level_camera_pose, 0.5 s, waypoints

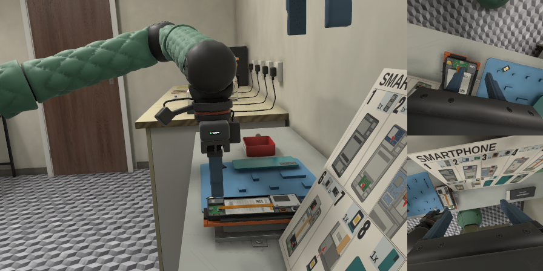R 114 -29 382, 0 100 0, 4 0 -100, 110. L 9 227 615, 0 100 -1, -1 1 100, 47. Camera 1147, -1 22 98, 100 6 0
R528493345500600500504500400110 L502557404500600499499501600047

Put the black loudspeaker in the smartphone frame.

L505556453500600499476500597059
